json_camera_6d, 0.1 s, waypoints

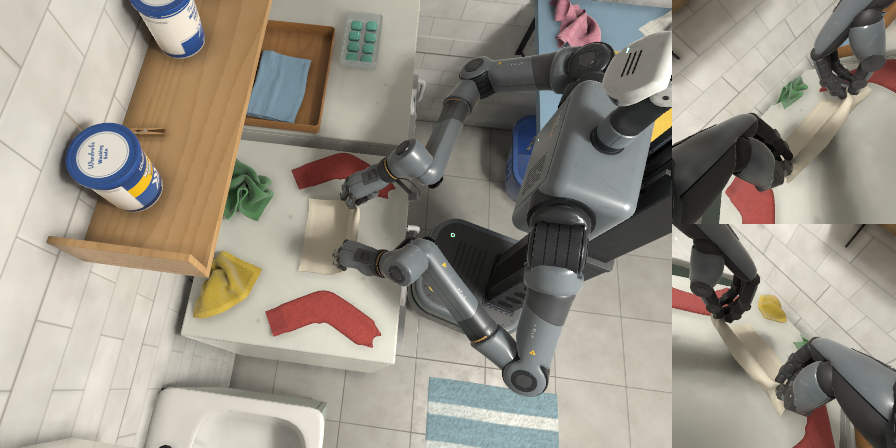R 57 -59 1251, -14 36 92, -97 15 -20, 0, tips 18 45 120, 25 60 124, 6 58 124, -13 54 121. L 38 90 1197, -14 29 95, 91 41 1, 0, tips 18 -45 121, 25 -60 125, 6 -58 124, -13 -53 121. Base. Camera 2095, 0 -33 -94
{"right": {"position": [0.057, -0.059, 1.251], "rotation": [0.208, 0.920, -0.333, -0.969, 0.146, -0.201], "gripper": 0.000, "thumb": [0.018, 0.045, 0.120], "index": [0.025, 0.060, 0.124], "middle": [0.006, 0.058, 0.124], "ring": [-0.013, 0.054, 0.121]}, "left": {"position": [0.038, 0.090, 1.197], "rotation": [0.390, -0.864, 0.318, 0.911, 0.413, 0.007], "gripper": 0.000, "thumb": [0.018, -0.045, 0.121], "index": [0.025, -0.060, 0.125], "middle": [0.006, -0.058, 0.124], "ring": [-0.013, -0.053, 0.121]}, "base": [0.000, 0.000, 0.000]}

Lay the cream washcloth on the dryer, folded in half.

{"right": {"position": [0.041, -0.060, 1.254], "rotation": [0.209, 0.920, -0.332, -0.967, 0.145, -0.208], "gripper": 0.000, "thumb": [0.020, 0.065, 0.110], "index": [0.024, 0.043, 0.118], "middle": [0.006, 0.050, 0.121], "ring": [-0.013, 0.055, 0.121]}, "left": {"position": [0.023, 0.090, 1.200], "rotation": [0.390, -0.864, 0.318, 0.911, 0.413, 0.007], "gripper": 0.000, "thumb": [0.020, -0.065, 0.110], "index": [0.024, -0.043, 0.118], "middle": [0.006, -0.049, 0.120], "ring": [-0.013, -0.055, 0.121]}, "base": [0.000, 0.000, -0.001]}
